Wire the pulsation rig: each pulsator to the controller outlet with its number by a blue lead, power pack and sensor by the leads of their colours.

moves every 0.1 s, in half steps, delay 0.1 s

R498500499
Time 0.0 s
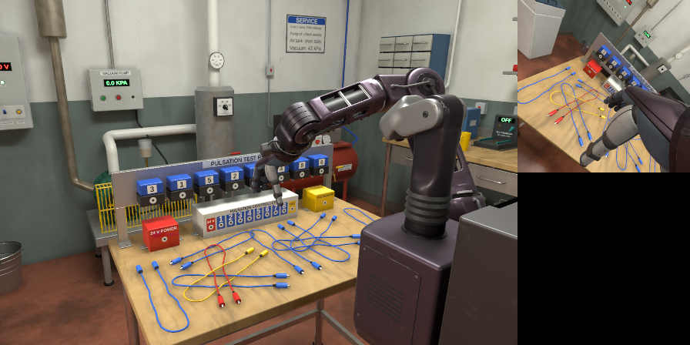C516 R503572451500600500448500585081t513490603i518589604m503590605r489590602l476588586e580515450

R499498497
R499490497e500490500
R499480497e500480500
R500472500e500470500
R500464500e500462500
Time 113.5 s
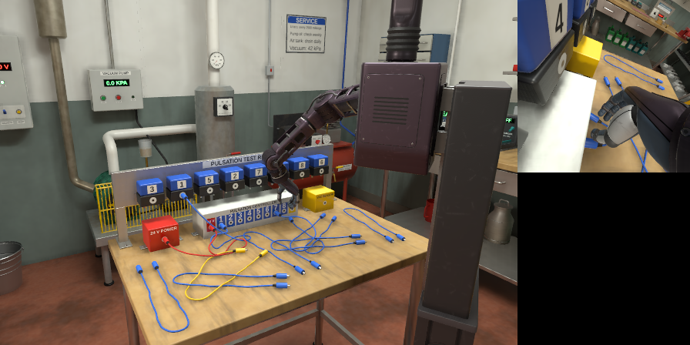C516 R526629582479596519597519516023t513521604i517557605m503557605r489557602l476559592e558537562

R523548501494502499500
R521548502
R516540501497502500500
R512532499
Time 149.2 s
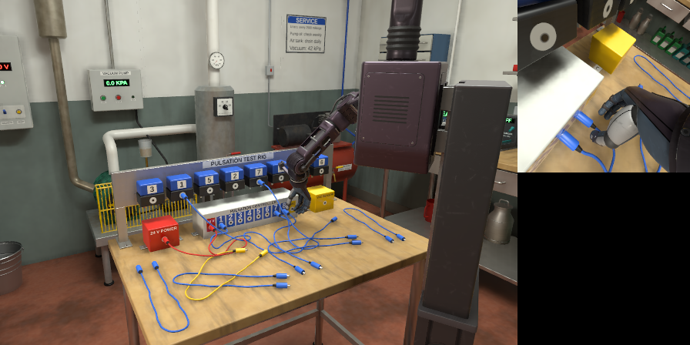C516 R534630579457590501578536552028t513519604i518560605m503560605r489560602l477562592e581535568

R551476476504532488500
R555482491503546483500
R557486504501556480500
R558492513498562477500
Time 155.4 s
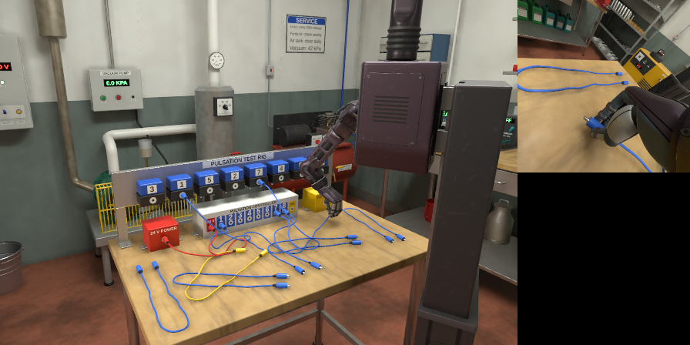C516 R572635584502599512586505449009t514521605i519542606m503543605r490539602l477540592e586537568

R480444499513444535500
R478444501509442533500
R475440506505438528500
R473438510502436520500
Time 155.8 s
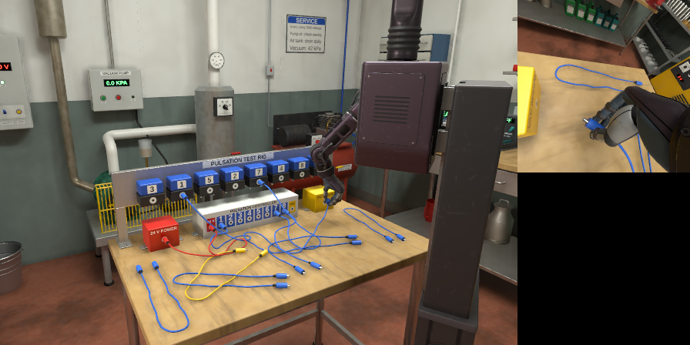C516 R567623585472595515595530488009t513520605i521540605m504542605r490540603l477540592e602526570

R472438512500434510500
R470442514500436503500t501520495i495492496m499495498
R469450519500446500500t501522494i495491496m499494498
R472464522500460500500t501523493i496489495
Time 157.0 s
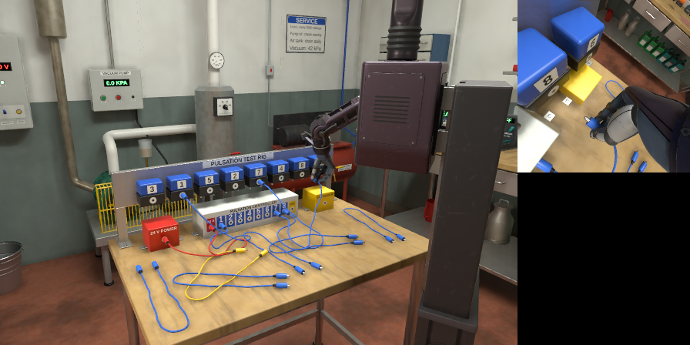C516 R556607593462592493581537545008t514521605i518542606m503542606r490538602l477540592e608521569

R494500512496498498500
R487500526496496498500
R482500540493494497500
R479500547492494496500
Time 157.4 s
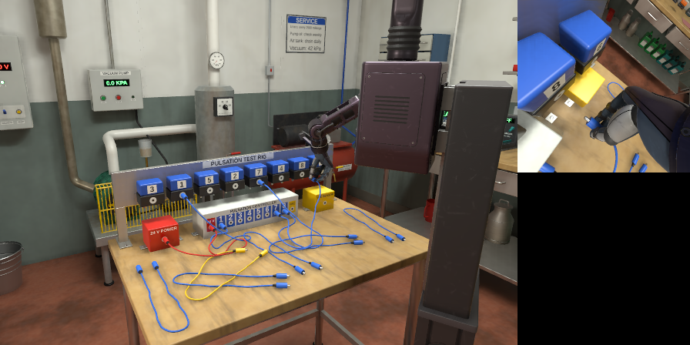C516 R553607600464592487580538546008t514521605i518542606m503542606r490538602l477540592e603522570

R481502546492494496500
R483500539495494496500
R486498529
R489498520
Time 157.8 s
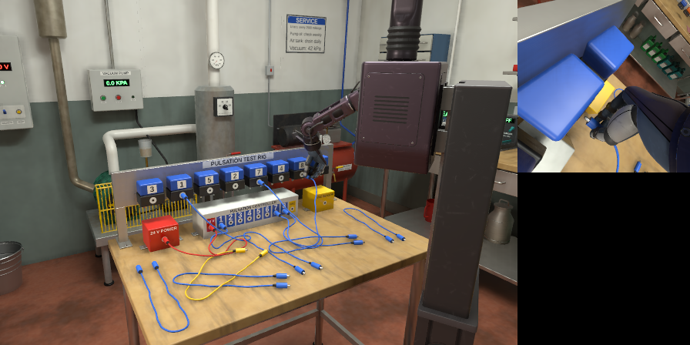C516 R550607608466593483580538548008t514521605i518542606m503542606r490538602l477540592e595523571

R492498513
R496498508
R495498503
hold
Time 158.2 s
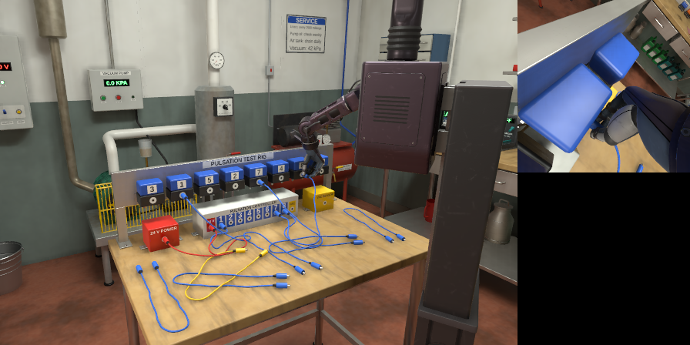C516 R549607609467593483580537548008t513521605i518542605m503543606r490538602l477540592e593524571

hold
R497498502t502529490i497484493m501491496r500498499
Rt504540481i496478488m501488493r501497498
R494498502503500500500t505543478i496476487m501486492r501496498
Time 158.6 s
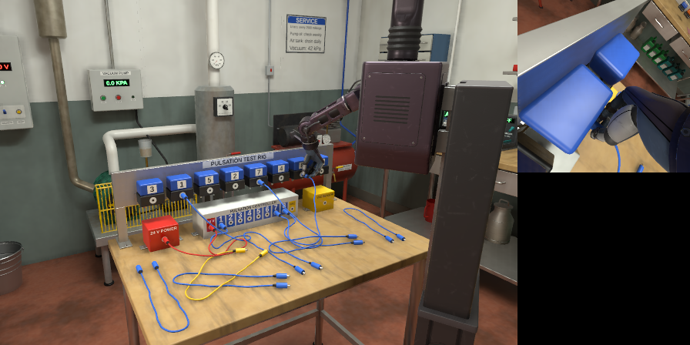C516 R549607609467593483580537548008t513521605i519542605m504542607r490538602l477540592e593524571

R491498504504500502500t506544477m501486492
R489496508r500497498
R488496511
R485496513
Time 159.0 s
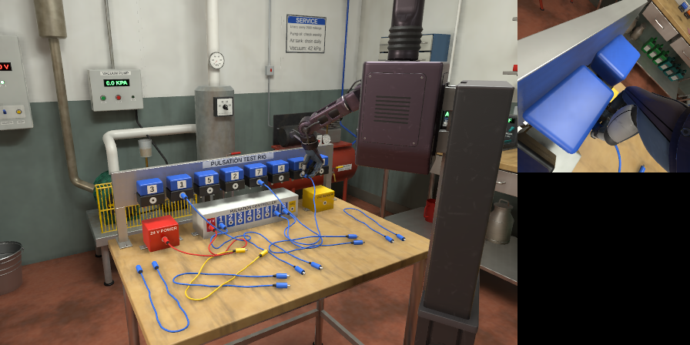C516 R548607610466593484579537548007t513522605i518542605m503542606r490537601l477540592e592524571

R483496514
R483496514
R482494516
R483496517
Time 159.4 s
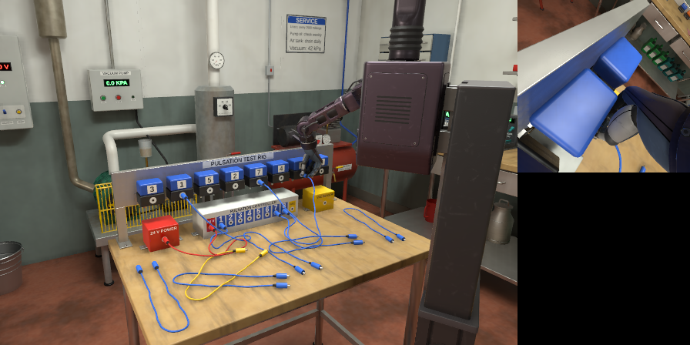C516 R548607611467593484580537548007t511522605i518542606m503543607r489537601l477540592e590525571

R486496518
R487496516
R489498515
R493498507
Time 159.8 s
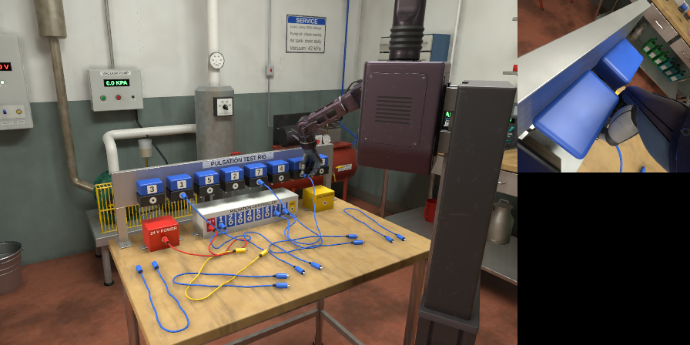C516 R548607611467593484580537548007t509522605i518542605m503542607r489537601l477540592e589525571

R498498497
R503498490
R507500485498500501500
R505500487
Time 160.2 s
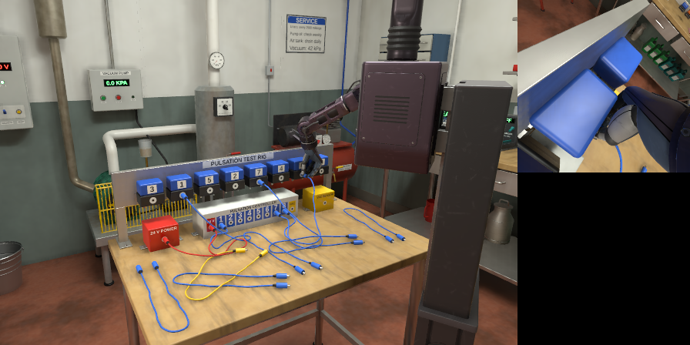C516 R548607611466592484579538548007t511522605i518542605m503542607r490536600l477540592e592524571

R504498488
hold
hold
R502496496500500500500
hold
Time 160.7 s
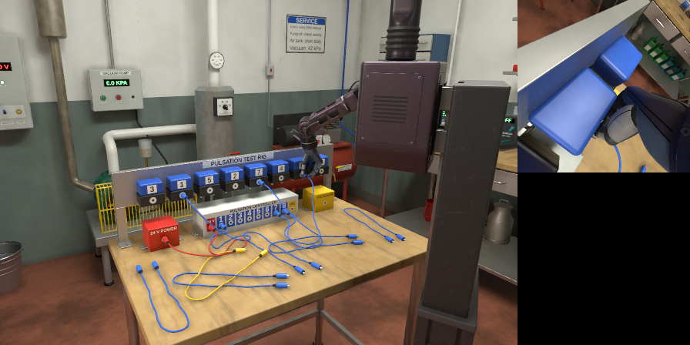C516 R548607610466592484579538548007t512522605i518543606m503542607r490536600l477540592e593524571

hold
hold
R500498497
hold
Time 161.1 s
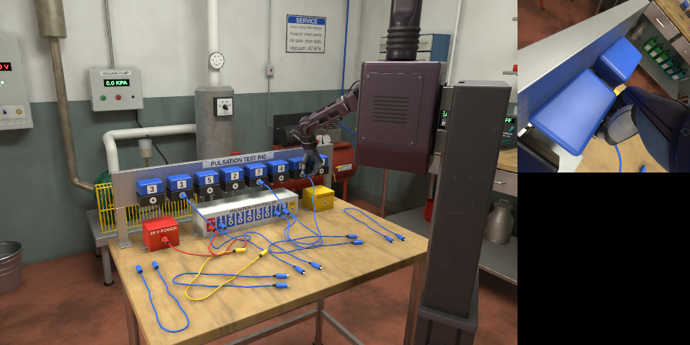C516 R548607610466592484579538548007t512522605i518543606m503542607r490536600l477540592e592524571

hold
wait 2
Rt505540481i497479489m501489493r500501500l499502500
Rt503523492i499495496m500501497r499510502l497511501
Rt501502499i500511500m500514499r499518503l499518500
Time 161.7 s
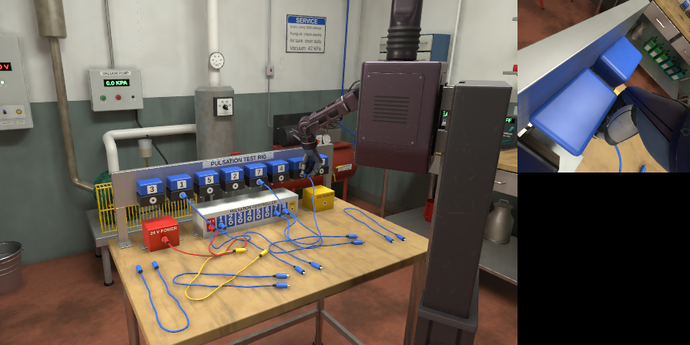C516 R548607610466592484579538548008t511523605i518544606m504544607r489538601l476543592e592524571

Rt501495500i500515500r500520502l500518500
Rt502493500i500515499m500513499r500515500
R503498498t501494500i499509500m500507500r501509499l501506499
Rt500498500i499503500r500504500l501502499
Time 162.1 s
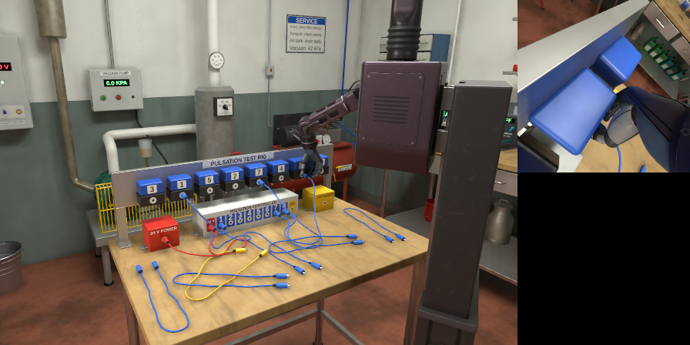C516 R548607610466592484579538548028t513519605i518560605m503559605r489559602l476561592e592524571

hold
R501498494t500501500i500499500
R506496491
R512488489
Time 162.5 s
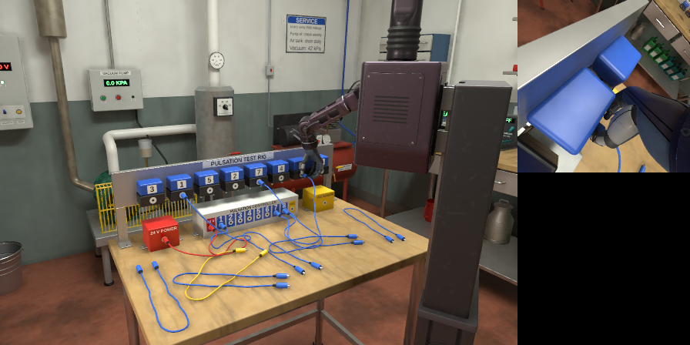C516 R549607610466592484579538548029t513519605i517560606m503560606r489561602l477561592e593524571

R517478486499500498500
R520472469499504498500
R520472449500510500500
R514484424503520500500
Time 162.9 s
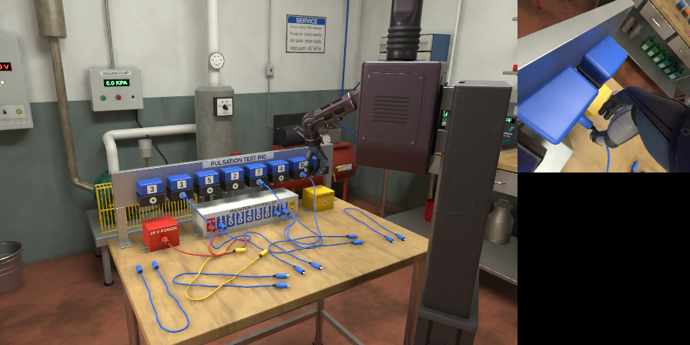C516 R552602604466593485581538545028t513519604i517560606m503560606r489561602l477561592e601521570

R504498402503532500500
R489514388501544502500
R479526380500552500500
R471532376502558499500
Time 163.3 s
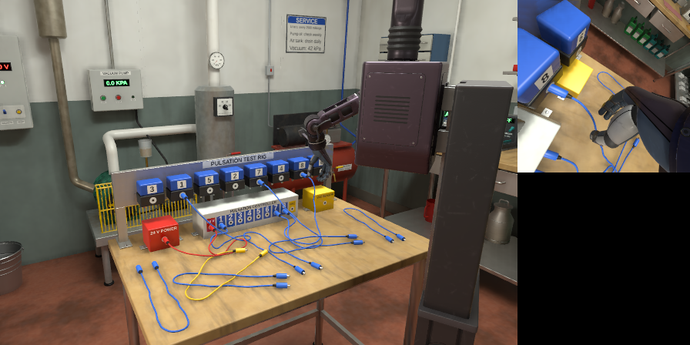C516 R551604582462592497590538521028t513519604i517560606m503560606r489561602l477561592e603522570

R468532376502560499500e439516507
R468532376503560500500
R469532380503558500500
R474528394502550499500
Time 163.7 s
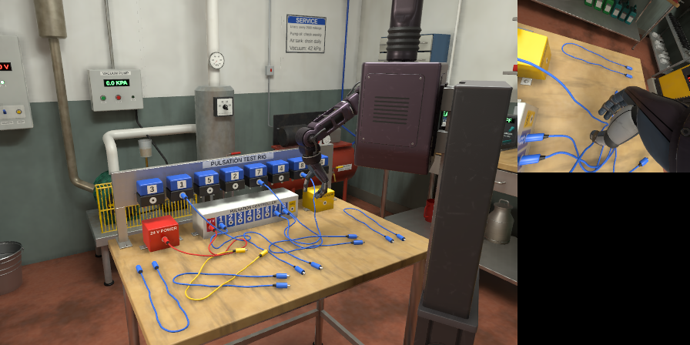C516 R545611558465592516591538482028t513519604i517560606m503560606r489561602l477561592e590526571

R477524413499542498500e442524494
R484516440499528498500e455510495
R492510464500516500500e470502496
R496504483500508500500e484496499
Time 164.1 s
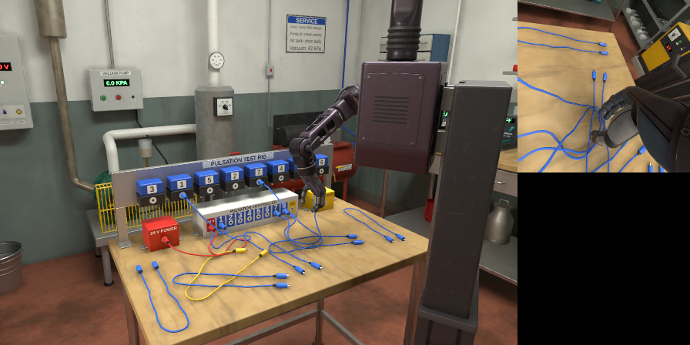C516 R542614545470592524585537463028t513519604i517560606m503560606r489561602l477561592e580530570

hold
hold
hold
B505501500
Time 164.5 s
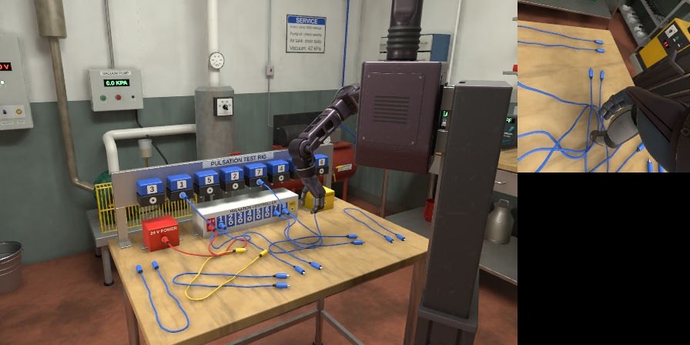C516 R542615544471593524585537461028t513519604i517560606m503560606r489561602l477561592e579529569

B516502500
B531504499
B544506499
B551507499
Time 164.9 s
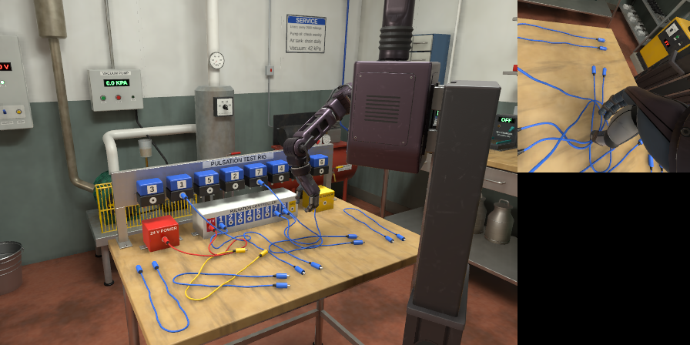C516 R532614548470592524584537461028t513519604i517560606m503560606r489561602l477561592e568529574

B550507499
B543506499
B531504499
B514502500
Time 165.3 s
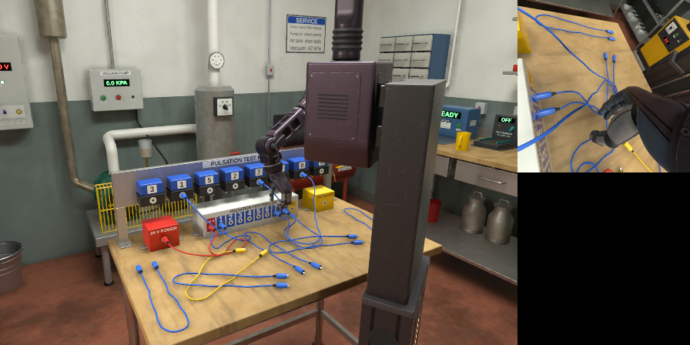C516 R513615556471593524585536461028t513519604i517560606m503560606r489561602l477561592e552529581

hold
hold
hold
hold
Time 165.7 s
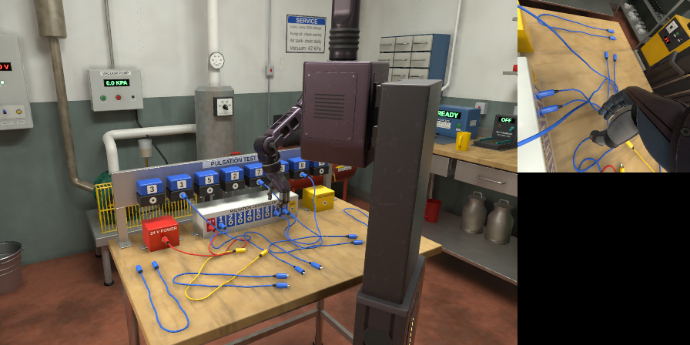C516 R514614556470592524584537461028t513519604i517560606m503560606r489561602l477561592e551529581

hold
hold
hold
R502498496
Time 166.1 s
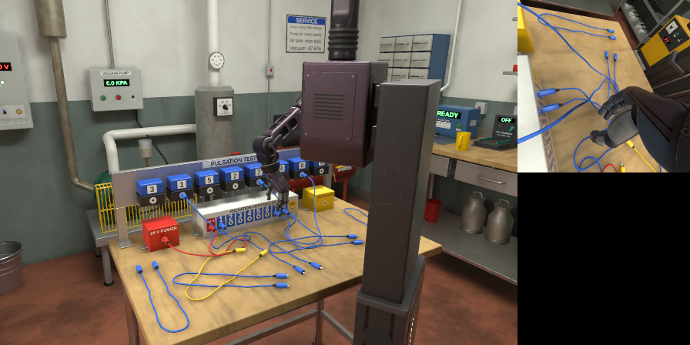C516 R513615556471593524584537461028t513519604i517560606m503560606r489561602l477561592e551529581

hold
hold
R497502495499502498500
R490504490499508496500
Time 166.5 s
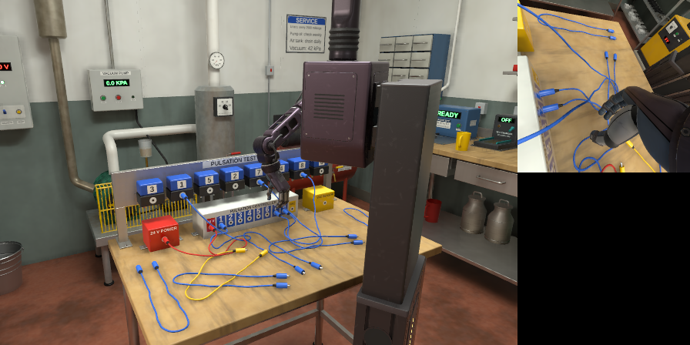C516 R513615556471593524584536461028t513519604i517560606m503560606r489561602l477561592e550529581

R478508479497520492500
R464516467495530486500
R447524454492542481500
R436528445488554479500
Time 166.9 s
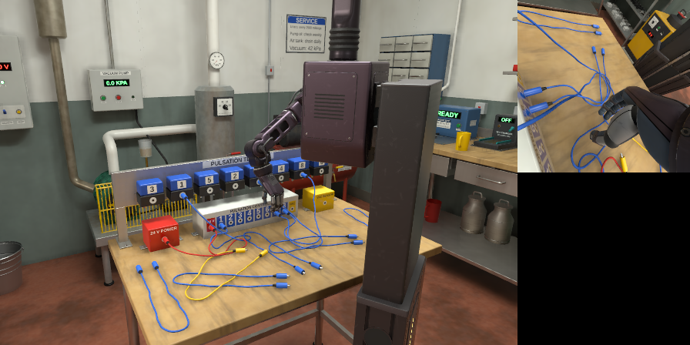C516 R507618550485596525577527442028t513519604i517560606m503560606r489561602l477561592e540534578

R430532440482560478500e423536461
R430532440480560480500e428534458
R431534441480560482500e444544456
R435534443478558486500
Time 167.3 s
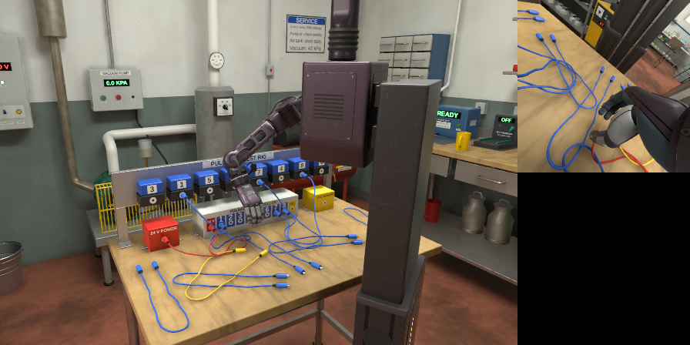C516 R493625537510599513547507412028t513519604i517560606m503560606r489561602l477561592e525543569

R445538454480550490500
R457540464483540493500
R472536478489526498500
R486530488494514499500
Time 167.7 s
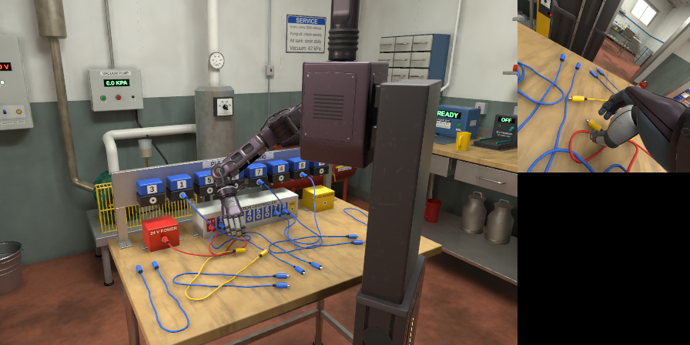C516 R483633529517598496519493402028t513519604i517560606m503560606r489561602l477561592e520553561

R495520496
R499510498
hold
R502500499
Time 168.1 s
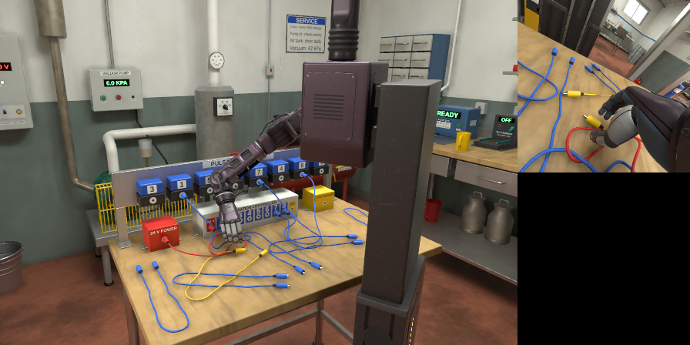C516 R482636528518598495517492402028t513519604i517560606m503560606r489561602l477561592e519555558

R502500499
hold
R502500496
R509502491500500503500
R517508486499500506500
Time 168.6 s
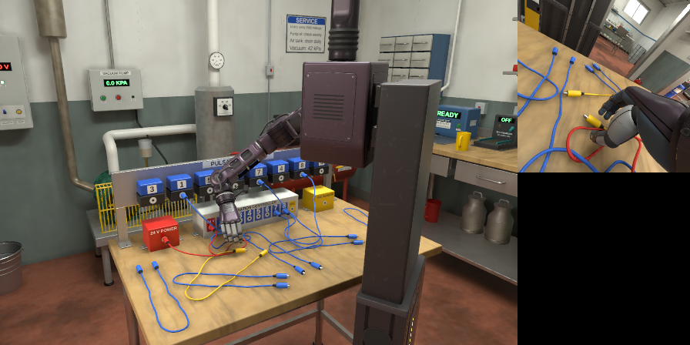C516 R483637528517598495517492402028t513519604i517560606m503560606r489561602l477561592e520555559

R528516477499500508500
R533522474499500508500
R522528482
R505532489
